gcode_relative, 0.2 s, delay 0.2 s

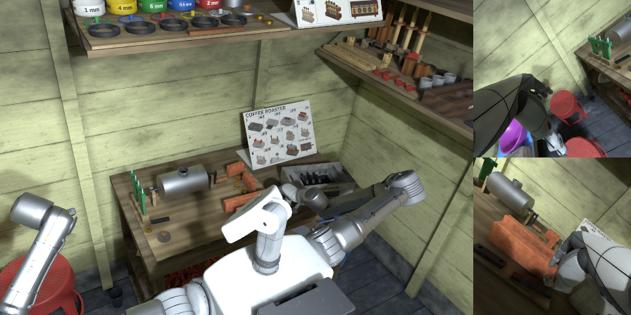R 534 -417 84, 37 3 -93, 93 10 37, 8, tips 16 33 134, 17 68 135, 6 47 81, -11 44 71. L 483 469 321, 0 0 -100, -100 0 0, 104, tips 9 10 133, 25 -112 135, 7 -113 135, -11 -113 131. Base. Camera -444 415 1202, 70 -43 -58, -48 -88 7

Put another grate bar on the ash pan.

T1 G91 G1 X-0.1 Y-0.1 Z-0.8 A0.0 B0.0 C0.0 S8.9
